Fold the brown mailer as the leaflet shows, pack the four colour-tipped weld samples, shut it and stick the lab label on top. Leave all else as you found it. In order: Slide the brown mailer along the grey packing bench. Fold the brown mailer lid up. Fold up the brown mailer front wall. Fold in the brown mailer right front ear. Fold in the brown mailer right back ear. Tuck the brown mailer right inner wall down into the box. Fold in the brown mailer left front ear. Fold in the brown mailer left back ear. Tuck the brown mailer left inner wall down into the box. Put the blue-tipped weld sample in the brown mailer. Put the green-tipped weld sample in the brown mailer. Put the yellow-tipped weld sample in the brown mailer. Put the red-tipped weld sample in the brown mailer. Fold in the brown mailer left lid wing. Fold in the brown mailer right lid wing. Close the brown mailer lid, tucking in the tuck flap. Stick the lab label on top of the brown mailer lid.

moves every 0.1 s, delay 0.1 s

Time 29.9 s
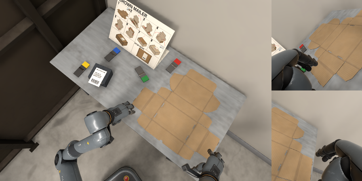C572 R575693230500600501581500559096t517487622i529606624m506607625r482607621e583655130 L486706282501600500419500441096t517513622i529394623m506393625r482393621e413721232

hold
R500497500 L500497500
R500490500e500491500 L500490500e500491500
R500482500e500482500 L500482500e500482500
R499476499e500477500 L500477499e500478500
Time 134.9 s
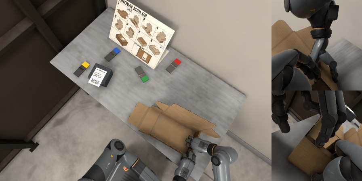C572 R585752245500600501414500552003t516543621i525563623m506563622r486564620e597715148 L571738229526587543456550425053t516488623i527418625m506419625r487460566e474716242

L500506502i500501499
hold
L501505503
Li500504500
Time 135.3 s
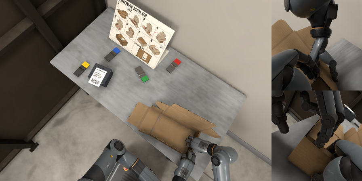C572 R585752245500600501414500552003t516543621i525563623m506563622r486564620e597715148 L571739229526586544457551426054t516488623i527417624m506419625r487460566e474716241

hold
Li500505500
L501506502i499505501
L501508502
L500509503i499506501
L501511503
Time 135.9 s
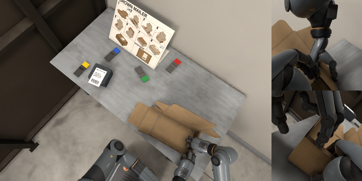C572 R585752245501600501414500552003t516543621i525563623m506563623r486564620e597715148 L571739228527586544457551426054t516488623i527416625m506419625r487460566e474716241

L501512504i499508500
L501513504i499509500
hold
Li499511499
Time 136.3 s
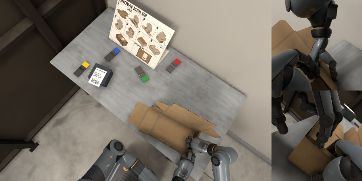C572 R585752245501600501414500552003t516544621i525563623m506563623r486564620e597715148 L571740228528585545458553426055t516488623i527415625m506419625r487460566e474716241

Li499512499
Li499513499
Rt506528485 Lt501501500i499512500m500498500
R499507501t503514494i499492498m500496499r500498500 L501508504t501507500i499507500m500493500
R499504501t500499500i500500501m500500501r500501500 L501501504t500512500i500500501m500487500e502497503
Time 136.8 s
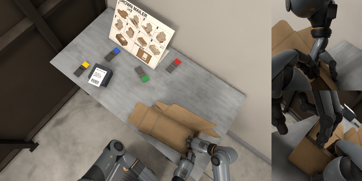C572 R585752245501600501414500552004t517543621i525563624m506564623r486564621e597715148 L571740228528585545458553426058t517490623i527415624m506417625r487460566e474716241

R499501501i500501500m500501500 L498492504t500516500i500494502m500484500
R499500500t500499500i500502500m500502500r500502500 L492484504t500517499i501484501m500483500
R499497500t500499499i500502499m500502499r500503500 L483478504t500513498i502482498m500487499
R499496500t500498500i500503500m500503500r500504500 L473476507i501488497
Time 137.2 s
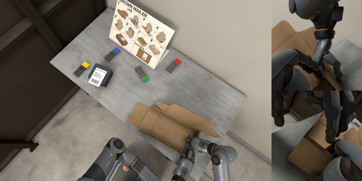C572 R585752245500600500414500552009t516540621i525565624m506566623r486566621e597715148 L567734230525587543456550425096t517510623i529399625m506396625r487460566e472715244

R498488500t500485501i501507500m500507501r499506500 L473475520499503501500i501495498m500497500e471488522
R497476500500499500500t500484502i501507501m500507501r500503500 L481475535496510503500e460478530
R497466501500501500500i500504501m500504501 L485476543495515504500e451472531
R496461502500504500500i500500501m500500501 L483479542495517504500e446469526
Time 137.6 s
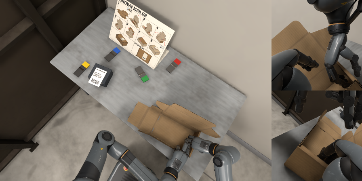C572 R584742245500600500414500552031t516526623i526573625m506573624r485571621e599712149 L558723243527589535445545430096t517512622i529399625m506393625r487460566e455707255

R492464501499508500500i500498500m500498501 L480483539495517504500e443467519
R489470501499513500500t501499501 L478486536495517505500e443464513
R486482500499517499500 L476490533495517505500e445462506
R483492498499518499500 L473494530496517505500e447459500
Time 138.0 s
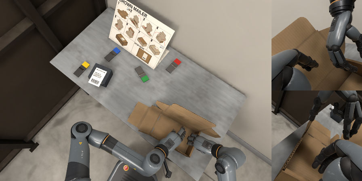C572 R580730246501600499425501566031t517523624i526571625m506571625r485571621e600712149 L549717258528594521425535443096t517512622i529399625m506393625r487460566e431692262

R481498497499518499500 L470499528496517506500e451455496
R480500497499518499500 L469502525496516506500
R480500497498519499500 L467505523497516506500
R480499498498519499500 L464508521497517507500
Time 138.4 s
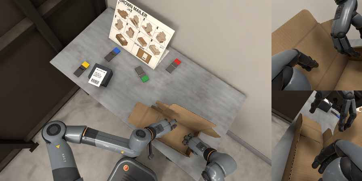C572 R572729244502600496447504584031t517523624i526571625m506571625r485571621e597715146 L536718269523597510411525463096t517512622i529399625m506393625r487460566e412673259

R480500498499518499500 L462511519497517507500
R481500497499518499500 L461513517497517507500
R482500498498518499500 L459516516498517507500
R482501500498518500500 L457517515499516507500
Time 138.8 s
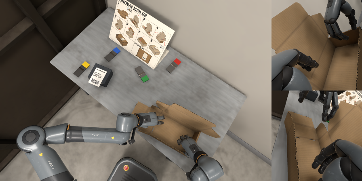C572 R563729243502600493472507596031t517523624i526571625m506571625r485571621e593718147 L518723277515599502402515486096t517512622i529399625m506393625r487460566e403655253

R483502501499519500500 L455518513499517508500
R483502502498519500500 L454519512499517508500
R484502502498518500500 L454519511499517508500
R484502503498518499500 L454518511500518508500
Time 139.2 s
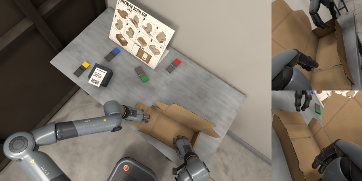C572 R556730244499600491500509600031t517523624i526571625m506571625r485571621e589721151 L499731283506600500401506510096t517512622i529398625m506393625r487460566e400650249

R484503502498518499500 L453517512500518508500
R484502502498518500500 L453515513500518508500
R488501502499514500500 L464511510500513507500
L483505504500506504500
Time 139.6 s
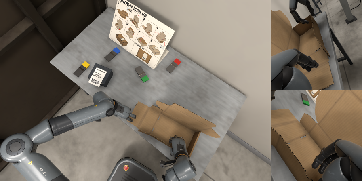C572 R549730245497599489525512596031t517523624i526571625m506571625r485571621e583724158 L480737288497600502406496533096t517512622i529398625m506393625r487460566e399650247

hold
R501500499
L501501499
hold
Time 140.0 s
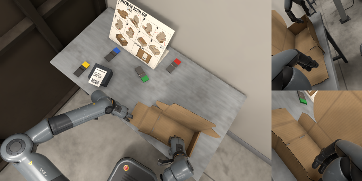C572 R549731245497599489526512596031t517523624i526571625m506571625r485571621e583724158 L479737288495600502406495534096t517512622i529398625m506393625r487460566e399651247

hold
L499501500
L500501500
hold
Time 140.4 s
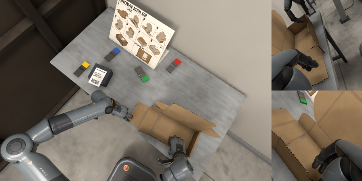C572 R549731245497599488526512596031t517523624i526571625m506571625r485571621e583724158 L479737289495600502406495534096t517512622i529398625m506393625r487460566e399651247

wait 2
Li500495498
L500500499t500503499i501491497m500498499r500500501
Lt500511496i502484493m500491496r500499513
Lt500518490i503477486m500484490r499474541
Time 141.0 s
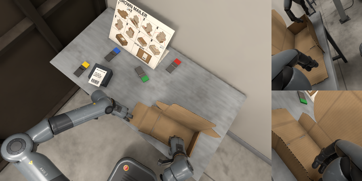C572 R549731245497599488526512596031t517523624i526571625m506571625r485571621e583724158 L479737288495600502406495534096t516514621i529394623m506392624r487460568e399651247

Lt500519488i502480486m500485489r495438545
Lt501513490i502487489m500486488r493413519
L500500500t501507493i501494493m500490491
Lm500494495
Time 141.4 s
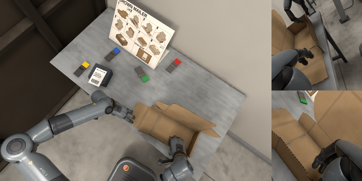C572 R549731245497599488526512596031t517523624i526571625m506571625r485571621e583724158 L479738288495600502406495534096t517535609i532371609m506373611r481387613e399651247

Lr499491494
R500501500t500503500i500498500m500497500r500498500 L499501499500501500500
R500509501t500505500i500495500m500495500r500496500 L496509492500503500500r500499499
R500517501t500505500m500495500 L493517484500506500500
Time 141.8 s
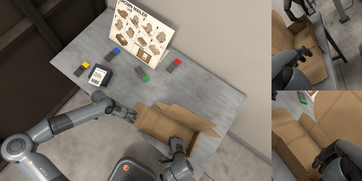C572 R549731245497599489526512596028t517525624i526570625m506569625r485569621e583724157 L479738288495600502407495535096t517537606i532370606m506369607r479369604e398651247

R499520501t500505500i500495500m500495500r500496500 L492520481500508500500
R499521500t500505500i500495500m500495500r500496500 L491521480500508500500
R500521500t500504500i500495500m500495500r500496500 L492521480500507500500
R500520500t500505500i500495500m500494500r500496500 L492520482500507500500
